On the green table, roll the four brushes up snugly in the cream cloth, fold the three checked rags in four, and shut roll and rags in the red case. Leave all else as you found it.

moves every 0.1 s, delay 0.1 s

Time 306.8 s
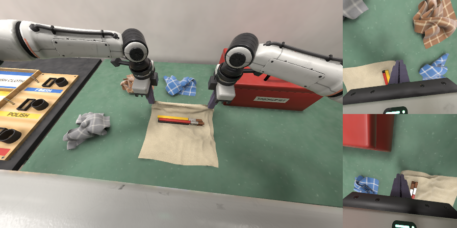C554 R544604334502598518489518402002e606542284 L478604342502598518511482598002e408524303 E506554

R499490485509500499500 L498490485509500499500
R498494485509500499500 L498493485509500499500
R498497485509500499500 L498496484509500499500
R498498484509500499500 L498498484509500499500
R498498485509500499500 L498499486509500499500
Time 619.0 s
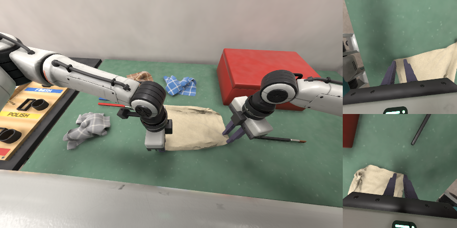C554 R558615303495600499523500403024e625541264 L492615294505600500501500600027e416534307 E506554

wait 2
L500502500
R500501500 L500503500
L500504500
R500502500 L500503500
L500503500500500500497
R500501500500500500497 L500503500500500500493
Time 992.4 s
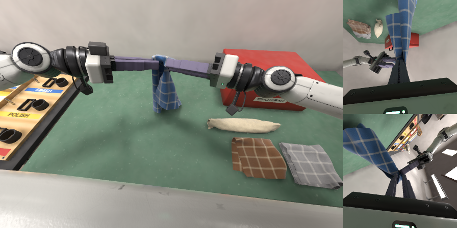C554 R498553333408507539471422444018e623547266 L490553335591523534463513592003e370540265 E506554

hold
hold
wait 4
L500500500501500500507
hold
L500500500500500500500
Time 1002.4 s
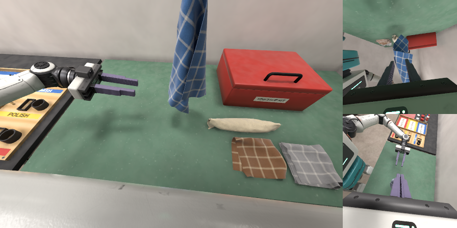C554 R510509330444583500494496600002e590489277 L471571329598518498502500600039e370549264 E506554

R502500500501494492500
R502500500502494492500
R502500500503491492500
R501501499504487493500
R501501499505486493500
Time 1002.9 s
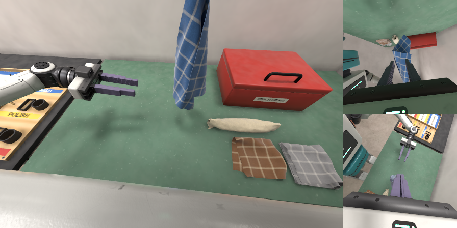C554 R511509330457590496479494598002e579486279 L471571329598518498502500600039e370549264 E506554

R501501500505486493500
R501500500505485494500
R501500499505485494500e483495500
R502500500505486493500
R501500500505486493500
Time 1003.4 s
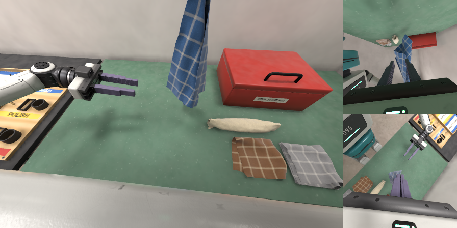C554 R512509329469595495452489587002e570484280 L471571329598518498503500600039e370549264 E506554

R501500500505485494500
R501500500505485494500
R501500500504486493500
R501500500504486493500
R502500501505485493500e491494495
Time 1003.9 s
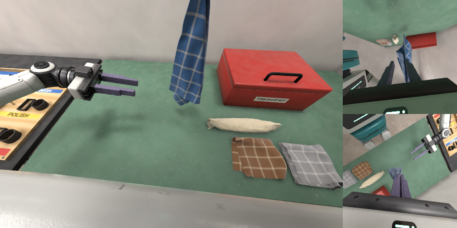C554 R512509329483598497429490569002e561483280 L471571329598518498503500600039e370549264 E506554

R502500501505485494500
R501500500505486494500
R501500501505486494500e493495494
R501499501505485493500
R501499501505485494500
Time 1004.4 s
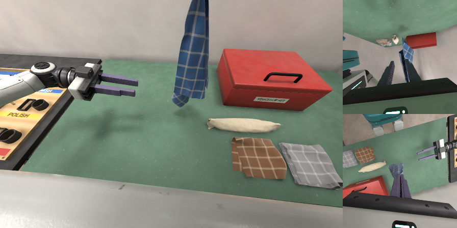C554 R513509330494600503411494546002e557480277 L471571329598518498503500600039e370549264 E506554

R501500501503485496500
R501500500502484497500
R501500500502484497500
R500500500501484498500
R501500500501484498500
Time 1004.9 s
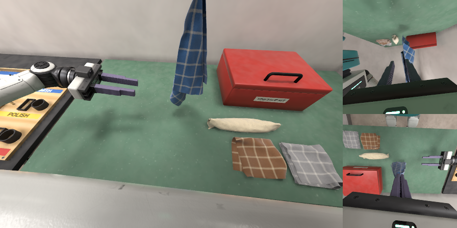C554 R513509330500600508402499517002e557479276 L471571329598518498503500600039e370549264 E506554

R501500500501484497500
R501500499502484497500
R500501499502484498500e506497498
R501500500501483498500
R501500500501483498500
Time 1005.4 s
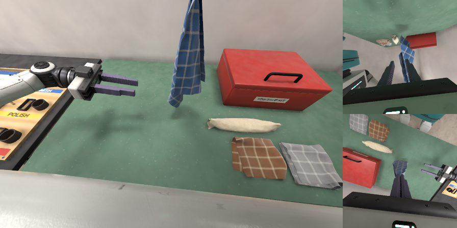C554 R514509330502599511401503486002e558479276 L471571329598518498503500600039e370549264 E506554

R500500500502484498500
R500500500502484498500
R500499500501484498500
R500500500501484497500
R501500500502484497500
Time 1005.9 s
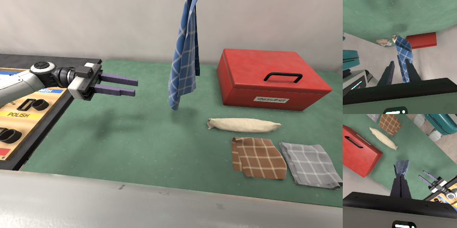C554 R514509330502599514410508457002e561479276 L471571329598518498502500600039e370549264 E506554

R501500500502484498500e506498498
R501500500501484498500
R500500500501485498500
R499500500501490498500
R500500500
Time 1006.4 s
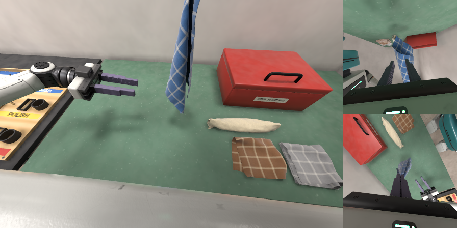C554 R514509330502598517427513433002e563479276 L471571329598518498503500600039e370549264 E506554

hold
hold
hold
hold
hold
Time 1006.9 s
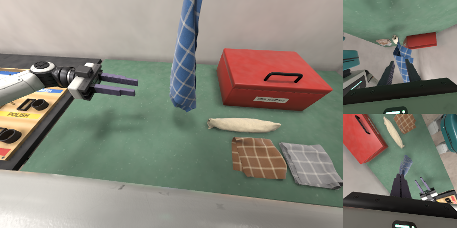C554 R514509330502598517428514432002e563479276 L471571329598518498503500600039e370549264 E506554

hold
hold
hold
hold
hold
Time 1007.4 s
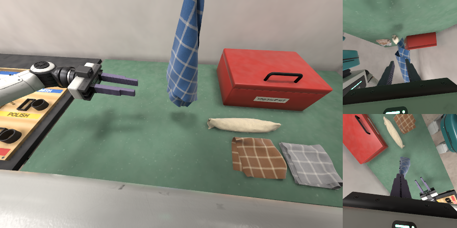C554 R514509330502598517428514432002e563479276 L471571329598518498502500600039e370549264 E506554

hold
hold
hold
hold
hold
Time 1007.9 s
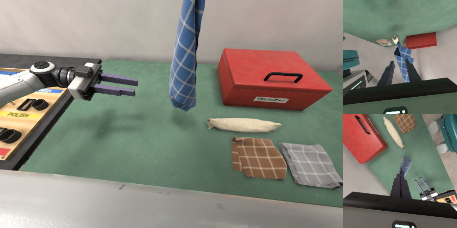C554 R514509330502598517428514432002e563479276 L471571329598518498502500600039e370549264 E506554

hold
hold
hold
hold
hold
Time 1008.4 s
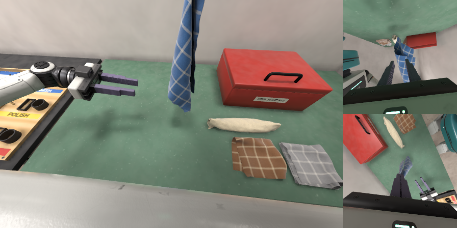C554 R514509330502598517428514432002e563479276 L471571329598518498503500600039e370549264 E506554

hold
hold
hold
hold
hold
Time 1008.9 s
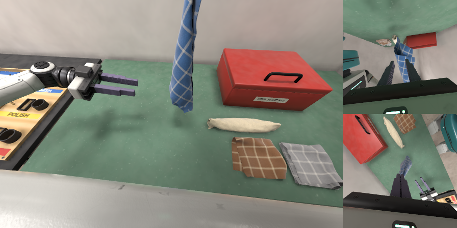C554 R514509330502598517428514432002e563479276 L471571329598518498503500600039e370549264 E506554

hold
hold
hold
hold
hold
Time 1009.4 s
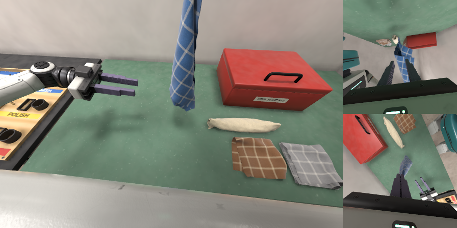C554 R514509330502598517428514432002e563479276 L471571329598518498503500600039e370549264 E506554

hold
hold
hold
hold
hold
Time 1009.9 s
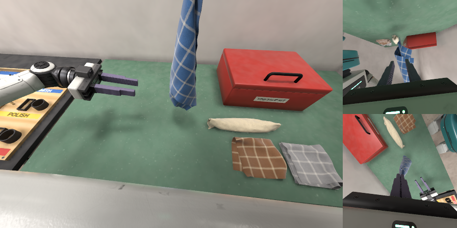C554 R514509330502598517428514432002e563479276 L471571329598518498503500600039e370549264 E506554

hold
hold
hold
hold
hold
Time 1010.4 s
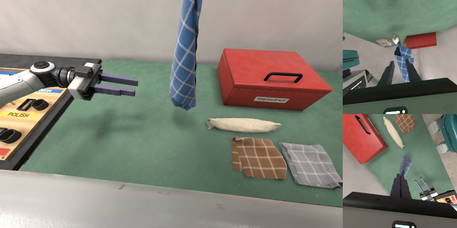C554 R514509330502598517428514432002e563479276 L471571329598518498503500600039e370549264 E506554

hold
hold
hold
hold
hold
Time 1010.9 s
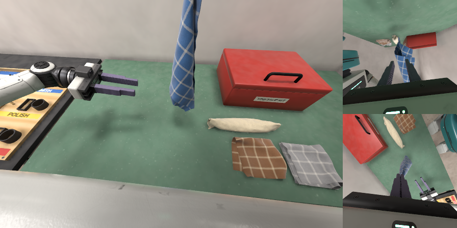C554 R514509330502598517428514432002e563479276 L471571329598518498503500600039e370549264 E506554

hold
hold
hold
hold
hold
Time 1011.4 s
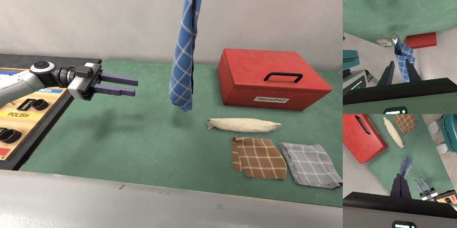C554 R514509330502598517428514432002e563479276 L471571329598518498503500600039e370549264 E506554

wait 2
R500500499500494499500e501496497
R500500499500487498500e501494495 L501500500e501505500
R500499499500485498500 L502501500e502507501
R500500499499485498500 Le501506499
R500500499499486497500 L501500500
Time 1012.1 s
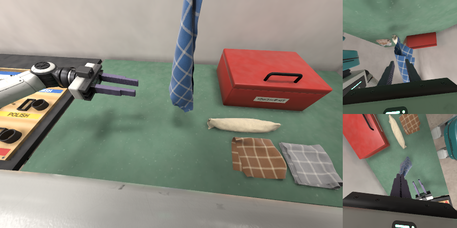C554 R514509330502598518439515422002e564478275 L471571329598518497503500600039e371550264 E506554

R500500499500486497500 L502500499500501499500
R500500498500485497500
R501500499500485498500 L501501500e501506499
R501499499499486498500e501497497 L501501500e501507499
R500500499499486497500 L502501500e501504500
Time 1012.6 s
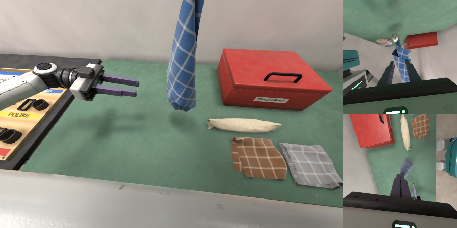C554 R514509329502598517464517408002e564479276 L472571329599517497503500600039e371552264 E506554

R499500498500485497500e500497496 Le501504501
R500500499500485498500 L501500500
R501499499500486498500 L502500499
R500500499500486498500 Le502506500
R500500499500486497500 L501501500500501500500
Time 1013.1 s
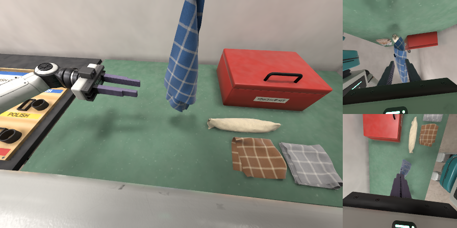C554 R514509328502599517491517402002e565478275 L473572328599517497503500600039e372554264 E506554

R500500499499485497500 L501501500
R500500499499485497500e499498497 L502500500
R500500499500485497500 L502501500
R500499498500485498500e501497496
R500500499500485498500 L501500500
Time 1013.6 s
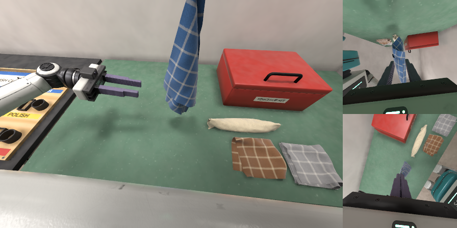C554 R514509328502599517519516403002e565477275 L473572328598517496504500600039e373556264 E506554

R500500499500486498500 L501500500
R500500499500486497500 L501500500500501500500
R500500499499485497500 L502501500
R499500499499485497500
R500500499500485497500 L501500500
